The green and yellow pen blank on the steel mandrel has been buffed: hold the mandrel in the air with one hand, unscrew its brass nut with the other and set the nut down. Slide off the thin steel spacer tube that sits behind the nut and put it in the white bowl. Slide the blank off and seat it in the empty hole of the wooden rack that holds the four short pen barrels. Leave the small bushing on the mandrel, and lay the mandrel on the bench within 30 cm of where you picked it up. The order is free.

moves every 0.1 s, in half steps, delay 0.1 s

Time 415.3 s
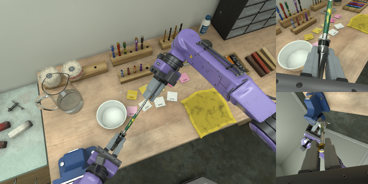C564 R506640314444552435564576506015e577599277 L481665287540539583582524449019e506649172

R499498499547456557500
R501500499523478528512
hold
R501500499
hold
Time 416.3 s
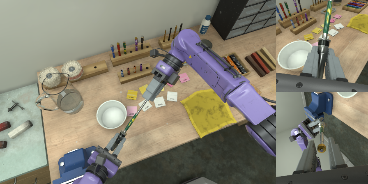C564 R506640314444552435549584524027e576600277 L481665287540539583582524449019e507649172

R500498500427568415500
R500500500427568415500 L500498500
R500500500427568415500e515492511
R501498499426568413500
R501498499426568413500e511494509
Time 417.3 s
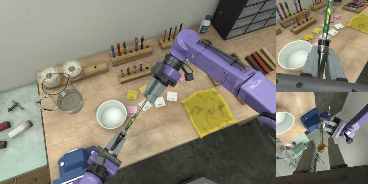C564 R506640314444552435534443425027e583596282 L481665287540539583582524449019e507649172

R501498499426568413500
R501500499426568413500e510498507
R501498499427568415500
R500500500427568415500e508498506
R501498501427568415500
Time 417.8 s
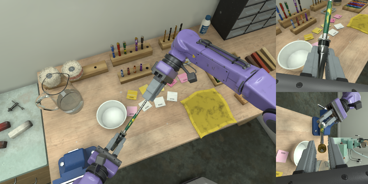C564 R506640314444552435452416474027e585596283 L481665287540539583582524449019e507649172

R500500500426568413500e505498506
R501498499427568415500
R501500499427568415500
R501498499427568415500e507498505
R501498499426568413500
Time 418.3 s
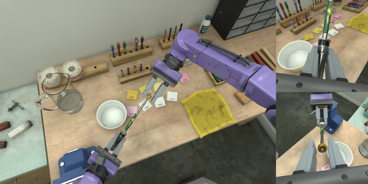C564 R506640314444551435417472549027e588595285 L481665287540539583582524449019e507649172

R500498500427568412500
R500500500429568413500e506500503
R500500500429568413500
R501500499431564419500
R501498499453546446500e503498500
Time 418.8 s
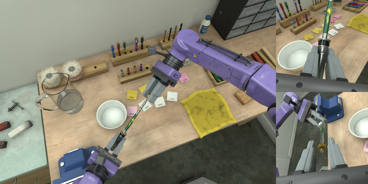C564 R506640314445552435464556575027e589595286 L481665287540539583582524449019e507649172

R501498499477522472500
hold
R500500500500500500473
R500500500
hold
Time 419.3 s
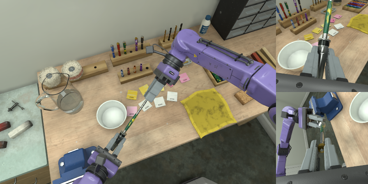C564 R506640314444552435487572569015e589595287 L481665287540539583582524449019e507649172

R501498499500500500500
hold
hold
R500500500
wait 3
R501498499526476531500
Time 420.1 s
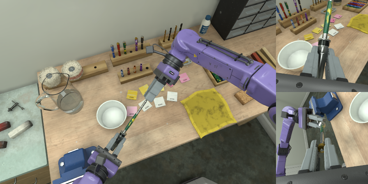C564 R506640314444552435487572569015e589595287 L481665287540539583582524449019e507649172

R501498499551452562500e496498496
R501498499570436582500
R500500500573434585500
R500500500573432585500e493502495
R500500500571432587500
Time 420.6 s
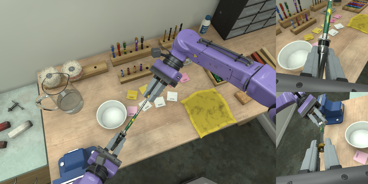C564 R506640314444552435434519573015e589594286 L481665287540539583582524449019e507649172

R501498499571432587500e490504493
R501498499573432585500
R501498499574432587500
R500498497574432587500e492502494
R500500500573432585500
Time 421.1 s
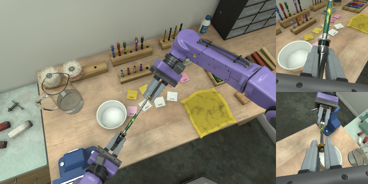C564 R506640314444552435423438516015e587595285 L481665287540539583582524449019e507649172

R500500500573432585500e486504491
R500500500573430585500
R501500499573430588500e488502490
R501500499573432588500
R501498499573432588500
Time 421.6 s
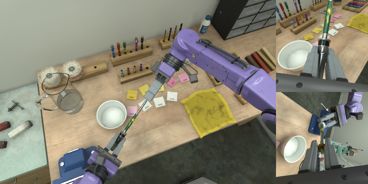C564 R506640314444552435489418444015e585596283 L481665287540539583582524449019e507649172

R500498497573432585500e488506490
R500498500573432585500
R499500499573432585500
R499500499571432587500e486506491
R501500499573432588500
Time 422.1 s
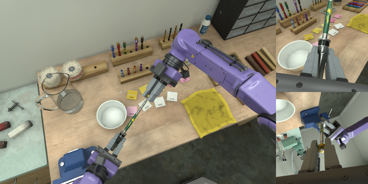C564 R506640314444552435565479427015e582597281 L481665287540539583582524449019e507649172

R501500499574432587500
R501500499574432587500e484508488
R500498497573432585500
R499500499573432585500
R499498499573432585500e484510488
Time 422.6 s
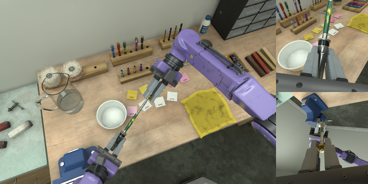C564 R506640314444552435577561483015e579598279 L481665287540539583582524449019e507649172

R501500499571432587500
R501500499567436582500
R501500499547456557500
R499500499523478528512
hold
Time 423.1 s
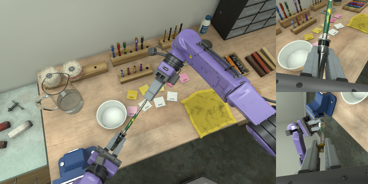C564 R506640314444552435525585546015e576600277 L481665287540539583582524449019e507649172

hold
R503498500500500500500
R503498500499502499500
R506496503491508490500e500502500
R505494506481518477500
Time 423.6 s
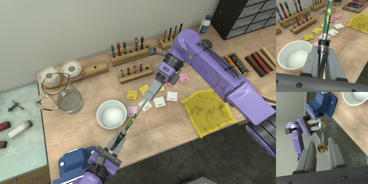C564 R506640314444552435525585547027e576600277 L481665287540539583582524449019e507649172

R505496506460536453500
R503496503444554432500
R501498499431564419500e515490508
R501498499430568415500
R501500499427568415500
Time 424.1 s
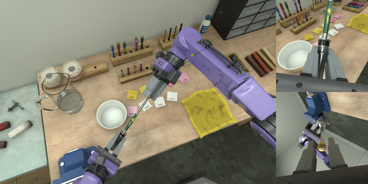C564 R507640315444552435569572498027e578599279 L481665287540539583582524449019e507649172

R500498500426568413500e515492511
R500498500426568413500
R501500499427568412500
R501500499429568413500e512494508
R501498499427568415500
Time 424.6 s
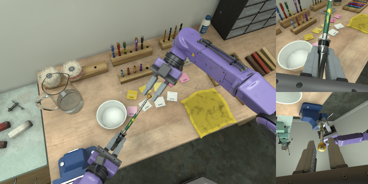C564 R507640315444552435574496433027e582597281 L481665287540539583582524449019e507649172

R500498500427568415500
R500498500427568415500e511496509
R501500501426568413500
R501500499426568413500
R501500499426568413500e508496506
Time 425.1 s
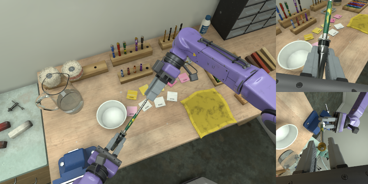C564 R507640315444552435506424435027e585596283 L481665287540539583582524449019e507649172

R501498499429568413500
R500498500429568413500
R500498500427568415500e508498506
R501500499427568415500
R501500499427568415500
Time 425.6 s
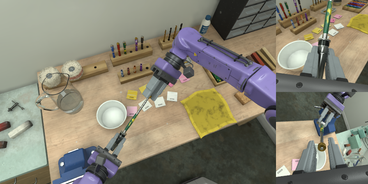C564 R507639315444552435431427501027e587595285 L481665287540539583582524449019e507649172

R501500499426568413500e508500506
R501498499426568413500
R500498500427570415500
R500498500429568413500e506498503
R501500499429568413500
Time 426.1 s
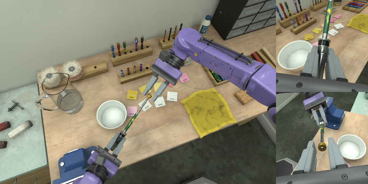C564 R507640315444552435425502566027e589595286 L481665287540539583582524449019e507649172

R501500499431564419500
R500500500451546444500
hold
hold
R501498499500500500473
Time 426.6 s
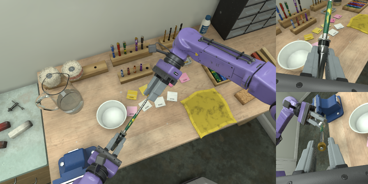C564 R507640315444552435465557575027e590595288 L481665287540539583582524449019e507649172

hold
hold
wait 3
R500500500523478528500e492502494
R501500499549454556500
R501500499565438576500
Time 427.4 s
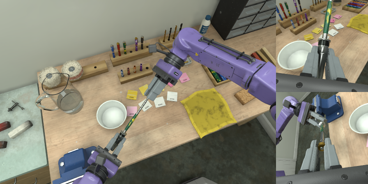C564 R507640315444552435461553576015e590594287 L481665287540539583582524449019e507649172

R500498497569436581500e495502494
R500498500569436581500
R501498499569436581500e490502493
R500500500569436581500
R501500499569436581500
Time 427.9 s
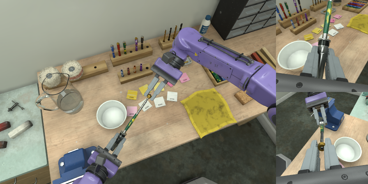C564 R507639315444552435418475551015e588595286 L481665287540539583582524449019e507649172

R500500500569436581500e492502494
R501498499569436581500
R500498497569436581500e489502491
R500498497569436581500
R499500499569436581500e488504492
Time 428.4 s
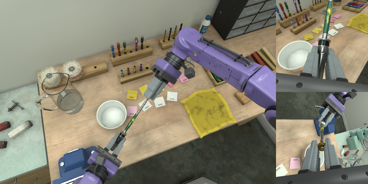C564 R507639315444552435445418482015e587595284 L481665287540539583582524449019e507649172

R500500500563440575500
R504498504544458551500
R507494505
R507494505
hold
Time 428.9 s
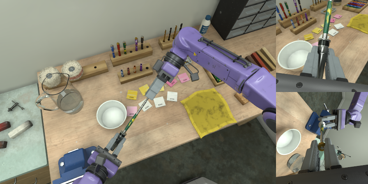C564 R507639316444552435501423437015e586596284 L481665287540539583582524449019e507649172

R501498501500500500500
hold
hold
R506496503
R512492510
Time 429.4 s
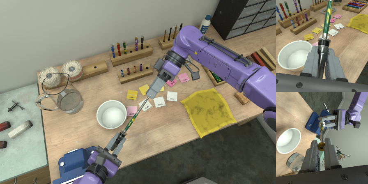C564 R507639316444552435502423436015e586596284 L481665287540539583582524449019e507649172

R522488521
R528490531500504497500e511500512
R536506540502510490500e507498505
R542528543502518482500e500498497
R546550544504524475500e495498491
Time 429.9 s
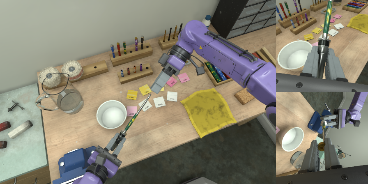C564 R512638322444553437499423436016e588595286 L481665287540539583582524449019e507649172

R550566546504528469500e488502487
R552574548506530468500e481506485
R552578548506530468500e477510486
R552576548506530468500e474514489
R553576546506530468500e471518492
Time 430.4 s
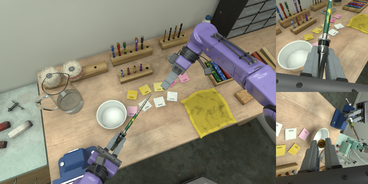C564 R523652332445567450468429438016e585596284 L481665287540539583582524449019e507649172

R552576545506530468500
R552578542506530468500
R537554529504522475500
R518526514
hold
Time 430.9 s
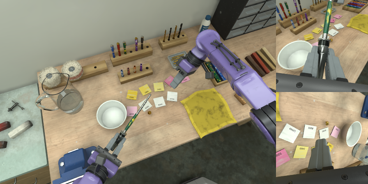C564 R535669342454581464439442446000e579600283 L481665287540539583582524449019e507649172

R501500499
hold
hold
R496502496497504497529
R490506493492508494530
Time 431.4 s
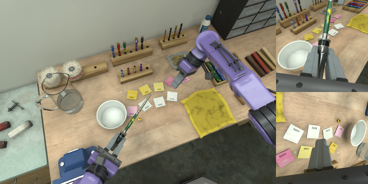C564 R535670342455582465437443447000e579601283 L481665287540539583582524449019e507649172

R481512485486516488500
R472518482481524485500
R467522479478528482500
R464524476474530480503
R466524474474532480500
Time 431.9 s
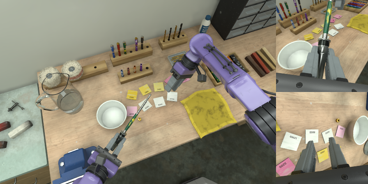C564 R531673339458582462426445462030e577602283 L481665287540539583582524449019e507649172

R464524473475532479500
R466524474475532479500e483520502
R463524474475532479500
R463524474474532480500
R463524474474532480503
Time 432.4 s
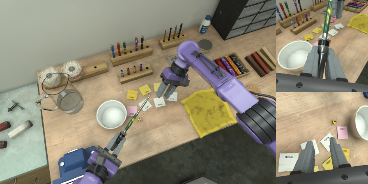C564 R522679334461581456412454494033e574607285 L481665287540539583582524449019e507649172

R464524476473532479500
R464524476473532479505
R463524474474532480500
R463522474475532479500
R463522474475530479500e486526505
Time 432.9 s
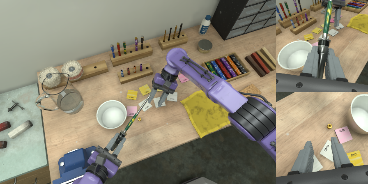C564 R514684328462577448408471525038e572611287 L481665287540539583582524449019e507649172

R464522476475530479500
R464522476475530482500
R467520479477530483503
R475516482481524485500
R481510488488516490500
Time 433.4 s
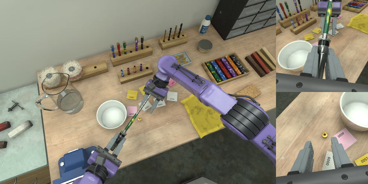C564 R505690323461572443414493550041e569617289 L481665287540539583582524449019e507649172

R490504493495508494500
hold
hold
R500500500
R500500500
R499502499499500501493
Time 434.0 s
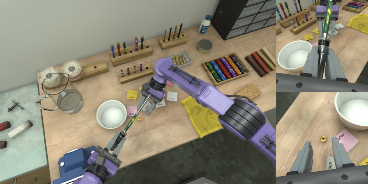C564 R503691321460571442418500557041e569618290 L481665287540539583582524449019e507649172

R496506493
R489514485500500500490
R483524475
R477534469
R480538472e481520485
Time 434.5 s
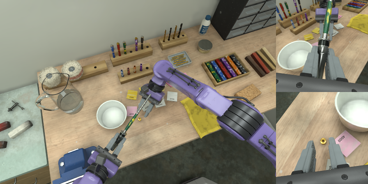C564 R501694319460571442418500557030e568620289 L481665287540539583582524449019e507649172

R485536478e482522489
R492526488
R497518494
hold
L500500500
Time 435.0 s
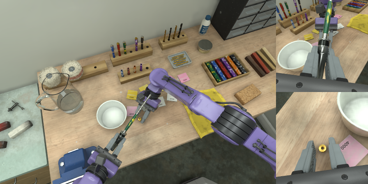C564 R498700315460571442418500557029e565623287 L481665287540539583582524449019e507649172

hold
R499506501499500499471
hold
hold
hold
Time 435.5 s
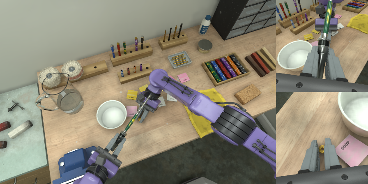C564 R498701314460570441418500557015e565624287 L481665287540539583582524449019e507649172

hold
hold
R501494501
R501484501
R508472503
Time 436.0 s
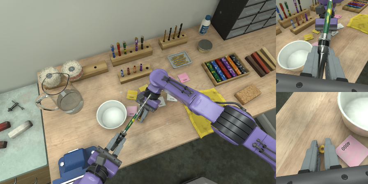C564 R498701314460570441418500557015e565624287 L481665287540539583582524449019e507649172

R520468507
R539474513
R550486519
R550502519500500500500e510486502
R542514516
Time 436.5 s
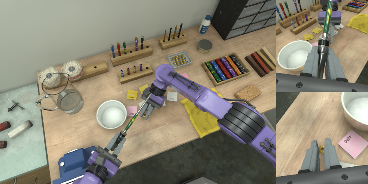C564 R504695317460571442418500557015e568618287 L481665287540539583582524449019e507649172

R527522508
R514526503
R504522502
R501516501500500500513
R500508500
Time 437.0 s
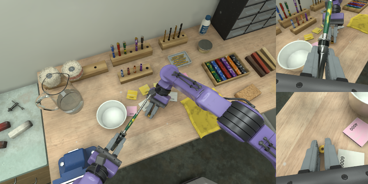C564 R509700319460571442418500557015e568619288 L481665287540539583582524449019e507649172

hold
hold
hold
hold
R504490504
R508480512
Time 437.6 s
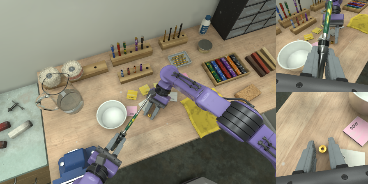C564 R509701319460571442418500557028e568619288 L481665287540539583582524449019e507649172

R517460525
R524444535
R533428545e528472518
R536418548e532470520
R533406545499500501500e537468520
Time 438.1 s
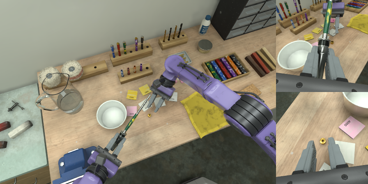C564 R514690326460571442418500557028e572615291 L481665287540539583582524449019e507649172

R525400534496502504504e542464519
R514390515493504507500e542460510
R503386497488506508505e542456502
R494380484487506509500e543456496
R490378477485508511500e543456493
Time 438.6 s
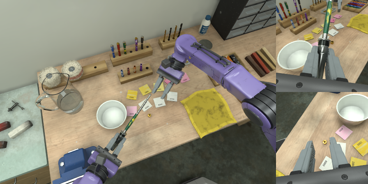C564 R518666331455566440420500559033e581607294 L481665287540539583582524449019e507649172

R488378475485508511500e541458492
R488382475485508511503e540464493
R487396474485506511500e533470492
R483416472487504509500
R484446474491504505500
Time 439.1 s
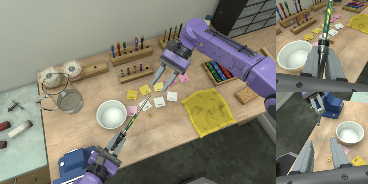C564 R515640325446555436423500564036e590597292 L481665287540539583582524449019e507649172

R485472481496502504500
R491490487
hold
hold
hold
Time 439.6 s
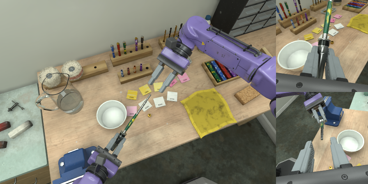C564 R512635322444552435424500565036e592595290 L481665287540539583582524449019e507649172

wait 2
R497504494500500500497
R491510487
R480520475500500500494
R470526465500500500491
R466532457
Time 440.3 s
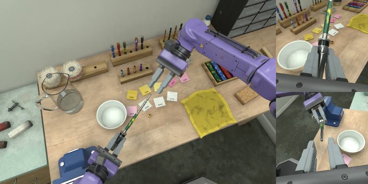C564 R511636320444552435424500565027e591595289 L481665287540539583582524449019e507649172

R465532456e472502469
R471530462
R476524471
R484516479
R489508488
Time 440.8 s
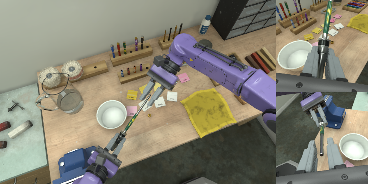C564 R503643311444552435424500565024e585596283 L481665287540539583582524449019e507649172

hold
hold
hold
R501500499500502500476
hold
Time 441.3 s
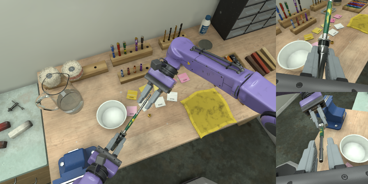C564 R502644310444552435424500565024e584596283 L481665287540539583582524449019e507649172

hold
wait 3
R504494504
R511490512
R522480524
R532472535
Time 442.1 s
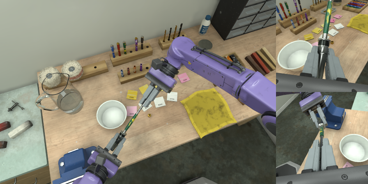C564 R502644311444552435425500566007e585596283 L481665287540539583582524449019e507649172

R542462546
R547456554e528500531
R550452557
R544454557501500499500
R523468549503502497500 L499498499501498499500
